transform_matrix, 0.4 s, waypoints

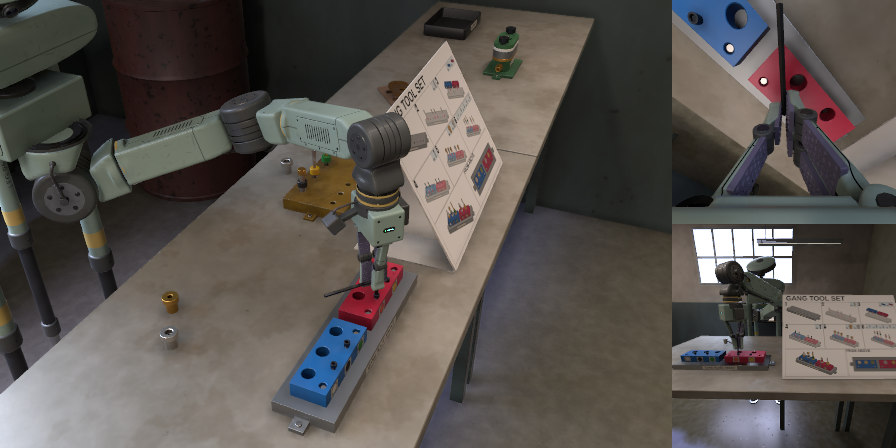R 829 23 92, 0 0 -100, -71 70 0, 4. Base. Camera 1118 -765 767, -34 75 -56, 91 41 -1
matrix: -0.700 -0.715 0.004 0.829 -0.715 0.700 0.000 0.023 -0.003 -0.002 -1.000 0.092; gripper: 0.004
base: 0.000 0.000 0.000

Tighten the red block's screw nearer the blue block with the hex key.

matrix: -0.999 -0.044 0.003 0.828 -0.044 0.999 -0.003 0.024 -0.003 -0.003 -1.000 0.095; gripper: 0.000
